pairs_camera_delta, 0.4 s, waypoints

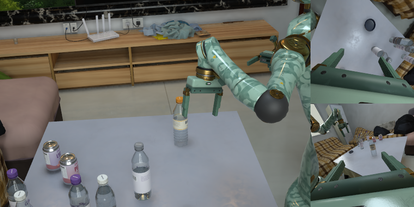R 478 -173 1846, -74 40 -54, -66 -26 71, 110. L 151 30 1356, -11 95 29, -92 2 -38, 104. Camera 991, -5 -89 -46

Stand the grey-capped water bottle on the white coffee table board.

R: position x=+0 y=+0 z=+0 | L: position x=-15 y=+4 z=-24 rotation rx=-4.9 ry=+13.2 rz=+10.6
